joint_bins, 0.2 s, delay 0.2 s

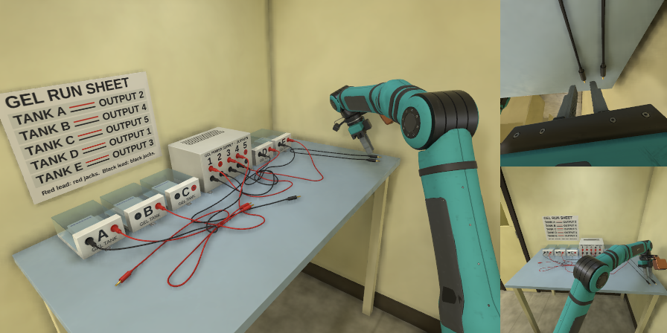R joints 57 25 76 -25 95 123, 412 -710 52, -50 -1 -87, 3 -100 0, 25. Camera 258 506 505, 46 -80 -40, -88 -47 -7

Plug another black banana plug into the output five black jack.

129 128 132 128 125 130 57
